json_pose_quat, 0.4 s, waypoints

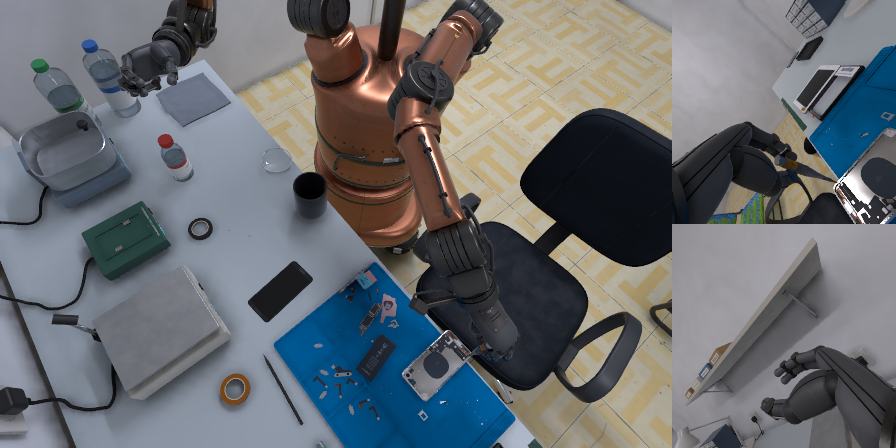R 464 -349 383, 79 60 15, 58 -80 12, 29, tips 13 18 105, 20 60 105, 5 60 105, -9 34 55. L 720 216 122, 9 18 -98, -69 -70 -19, 5, tips 7 -30 102, 18 -47 105, 5 -49 106, -8 -26 62. Camera 874 -42 793, -47 -3 -88, -13 99 3
{"right": {"position": [0.464, -0.349, 0.383], "rotation": [0.198, -0.604, -0.245, -0.732], "gripper": 0.029, "thumb": [0.013, 0.018, 0.105], "index": [0.020, 0.060, 0.105], "middle": [0.005, 0.060, 0.105], "ring": [-0.009, 0.034, 0.055]}, "left": {"position": [0.720, 0.216, 0.122], "rotation": [0.099, -0.922, 0.374, -0.007], "gripper": 0.005, "thumb": [0.007, -0.030, 0.102], "index": [0.018, -0.047, 0.105], "middle": [0.005, -0.049, 0.106], "ring": [-0.008, -0.026, 0.062]}}

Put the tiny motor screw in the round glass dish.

{"right": {"position": [0.464, -0.348, 0.384], "gripper": 0.030, "thumb": [0.012, 0.017, 0.105], "middle": [0.005, 0.061, 0.105]}, "left": {"position": [0.719, 0.217, 0.121], "rotation": [0.090, -0.774, 0.626, -0.029], "gripper": 0.000, "thumb": [0.010, -0.035, 0.101], "index": [0.018, -0.042, 0.103], "middle": [0.005, -0.046, 0.105]}}
